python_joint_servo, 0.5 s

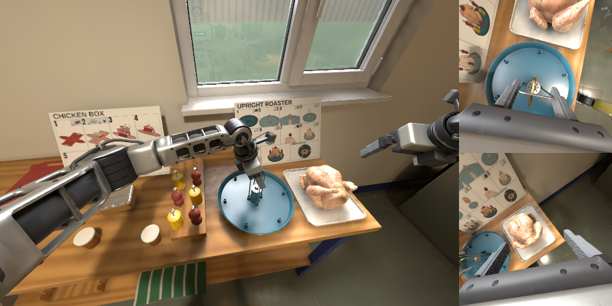R joints 45 73 -32 117 -115 86 42, 464 -371 283, 49 -7 -87, -14 -99 0, 110. L joints 67 14 -77 80 -108 70 -13, 490 -53 133, 10 -38 -92, -97 -26 0, 61. Torso joints 475. Base. Head 6 41. Camera 123 9 557, 75 8 -66, 11 -99 0
right.servo_j([0.793, 1.276, -0.554, 2.038, -2.002, 1.509, 0.730])
right.gripper.move(0.110)
left.servo_j([1.172, 0.242, -1.345, 1.393, -1.881, 1.221, -0.225])
left.gripper.move(0.061)
torso.move(0.475)
base.move(0.000, 0.000, 0.000)
head.move(0.108, 0.718)

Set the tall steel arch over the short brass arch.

right.servo_j([0.794, 1.276, -0.554, 2.037, -2.002, 1.510, 0.729])
left.servo_j([1.172, 0.244, -1.345, 1.397, -1.882, 1.221, -0.222])
left.gripper.move(0.084)
